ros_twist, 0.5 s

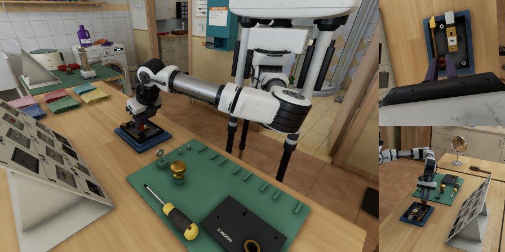R 658 -315 86, -6 -44 -89, -99 14 0, 19. Base. Camera 1050 165 435, -70 -48 -52, -56 83 -1

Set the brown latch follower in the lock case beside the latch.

twist: {linear: {x: -0.002, y: -0.011, z: -0.024}, angular: {x: -0.01, y: 0.00, z: -0.12}}
gripper: {position: 0.000}
cmd_vel: {linear: {x: 0.000, y: 0.000}, angular: {z: 0.000}}
